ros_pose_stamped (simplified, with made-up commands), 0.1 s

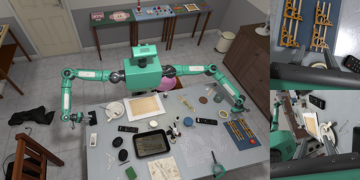R 319 -518 211, -11 88 -47, 5 -47 -88, 42. L 463 859 104, 40 3 -91, 8 -100 1, 52. Base. Camera 1076 -200 1545, -60 8 -80, 14 99 -1
right_pose: {position: {x: 0.3192, y: -0.5184, z: 0.2109}, orientation: {x: -0.855, y: -0.051, z: 0.033, w: 0.514}}
right_gripper: {position: 0.0418}
left_pose: {position: {x: 0.4630, y: 0.8591, z: 0.1041}, orientation: {x: -0.978, y: -0.042, z: -0.206, w: 0.006}}
left_gripper: {position: 0.0518}
base: {forward: 0.0000, left: 0.0000, turn_left: 0.000}

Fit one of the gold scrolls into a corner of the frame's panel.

right_pose: {position: {x: 0.3191, y: -0.5184, z: 0.2105}, orientation: {x: -0.855, y: -0.051, z: 0.033, w: 0.514}}
left_pose: {position: {x: 0.4682, y: 0.8581, z: 0.0971}, orientation: {x: -0.978, y: -0.042, z: -0.206, w: 0.005}}
base: {forward: -0.0002, left: 0.0000, turn_left: 0.000}
